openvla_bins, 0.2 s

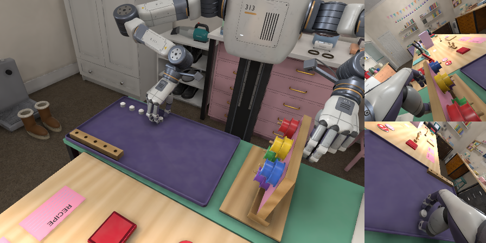R -77 -15 868, -6 80 60, -69 40 -60, 28, tips 15 25 124, 24 68 125, 6 69 125, -10 40 66, -22 39 60. L 296 67 555, -31 85 42, 43 -26 86, 46, tips 15 -16 124, 24 -77 125, 7 -77 125, -10 -40 66, -21 -39 59. Base. Camera 535, 6 -79 -60

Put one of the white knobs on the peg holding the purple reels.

128 128 128 128 128 128 50 128 130 128 128 126 128 128 126 128 128 128 128 128 128 128 128 128 128 128 128 128 122 128 128 128 128 128 128 128 128 128 128 128 128 128 128 128 128 128 128
